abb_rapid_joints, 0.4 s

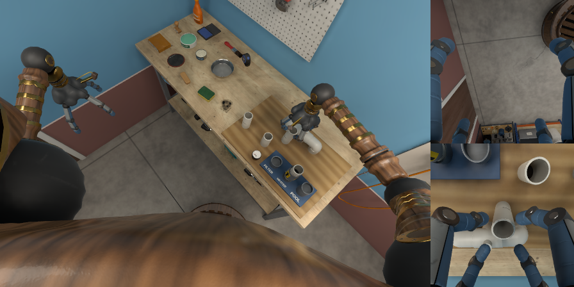R joints 59 44 -96 88 44 -84 27, 634 -285 171, 0 0 -100, 99 11 0, 69, tips 0 -44 179, 44 0 178, 0 45 179, -45 0 178. L joints -80 -44 99 98 45 -102 79, 466 666 307, 0 0 -100, 0 -100 0, 195, tips 0 110 179, 110 0 179, 0 -110 179, -110 0 179. Torso joints 773. Base. Camera 93 14 1093, 38 8 -92, 20 -98 0
T_ROB_R: MoveAbsJ [59.3,44.1,-95.9,87.5,44.0,-83.8,26.9], vmax, fine, tool0;
T_ROB_R: g_MoveTo 69.4;
T_ROB_R: Set_thumb [0.0,-44.2,178.9];
T_ROB_R: Set_index [44.4,-0.3,178.4];
T_ROB_R: Set_middle [-0.1,44.8,178.6];
T_ROB_R: Set_ring [-44.6,-0.5,178.5];
T_ROB_L: MoveAbsJ [-80.0,-44.4,98.9,98.0,45.0,-101.8,79.4], vmax, fine, tool0;
T_ROB_L: g_MoveTo 195.4;
T_ROB_L: Set_thumb [0.0,109.8,178.8];
T_ROB_L: Set_index [109.8,0.0,178.8];
T_ROB_L: Set_middle [0.0,-109.8,178.8];
T_ROB_L: Set_ring [-109.8,0.0,178.8];
Set_torso [772.8];
Set_base [0.0,0.0,0.0];

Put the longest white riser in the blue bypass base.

T_ROB_R: MoveAbsJ [58.4,42.8,-96.1,83.9,43.0,-81.1,25.6], vmax, fine, tool0;
T_ROB_R: g_MoveTo 54.6;
T_ROB_R: Set_thumb [0.0,-35.8,178.3];
T_ROB_R: Set_index [37.8,-0.3,178.4];
T_ROB_R: Set_middle [-0.1,37.1,178.7];
T_ROB_R: Set_ring [-37.8,-0.5,178.5];
T_ROB_L: MoveAbsJ [-80.0,-44.4,98.9,98.0,45.0,-101.9,79.4], vmax, fine, tool0;
Set_base [0.0,0.1,0.0];
